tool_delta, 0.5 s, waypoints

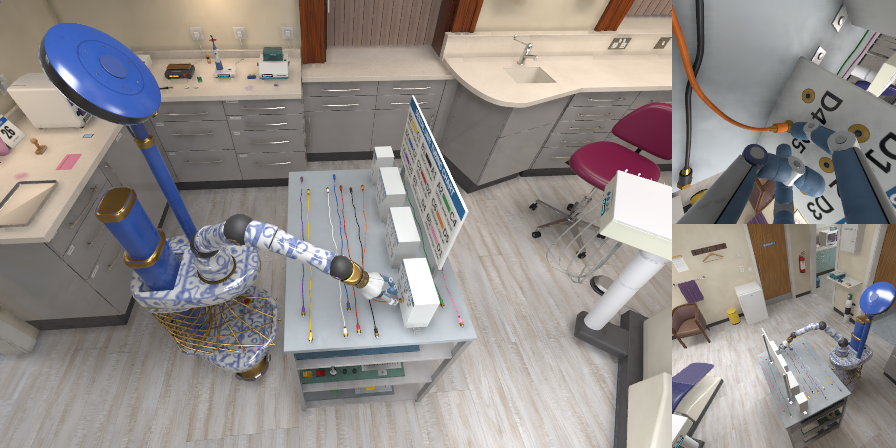R 210 1007 545, 73 68 -2, 68 -73 -1, 26, tips 0 29 102, 15 8 147, -15 8 146. Base. Camera 1968, 1 75 66, 100 -2 0

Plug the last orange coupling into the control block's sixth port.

R601461425501524478501t500500500i500500500m500501500 B500500500
